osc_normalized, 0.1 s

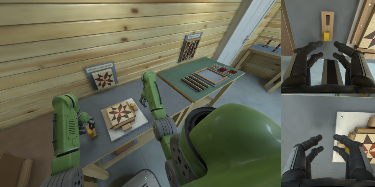R 500 -331 136, 0 0 -100, -5 100 0, 28, tips 18 -22 147, 18 22 147, -18 22 147, -18 -22 147. L 516 117 141, 0 1 -100, 9 -100 -1, 28, tips 18 22 146, 18 -22 146, -18 -22 147, -18 22 146. Base. Camera 104 -42 725, 62 -36 -70, -50 -86 0

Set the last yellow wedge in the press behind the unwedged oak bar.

[0.000, 0.000, 0.000, 0.000, 0.000, 0.000, 0.55, 0.000, 0.000, 0.000, 0.000, 0.000, 0.000, 0.000, 0.000, 0.000, 0.000, 0.000, 0.000, 0.000, 0.013, -0.079, 0.000, 0.000, 0.000, 0.55, 0.000, 0.000, 0.000, 0.000, 0.000, 0.000, 0.000, 0.000, 0.000, 0.000, 0.000, 0.000, 0.000, 0.000, 0.000]
